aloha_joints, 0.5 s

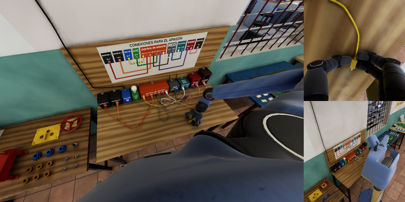R joints 75 81 -123 122 -47 -24 -78, 373 -507 2, -1 3 -100, -94 -33 0, 11, tips 0 -18 158, 15 15 159, -15 15 160. Torso joints 873. Base. Head -20 54. Camera 121 -34 879, 55 -20 -81, -34 -94 0
[1.308, 1.421, -2.153, 2.137, -0.827, -0.421, -1.354, 0.07, 0.000, -0.018, 0.158, 0.015, 0.015, 0.159, -0.015, 0.015, 0.160, 0.873, 0.000, 0.000, 0.000, -0.349, 0.944]

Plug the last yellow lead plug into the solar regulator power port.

[1.306, 1.418, -2.154, 2.131, -0.821, -0.418, -1.357, 0.07, 0.000, -0.021, 0.159, 0.015, 0.009, 0.160, -0.015, 0.017, 0.160, 0.873, 0.000, 0.000, 0.000, -0.349, 0.943]
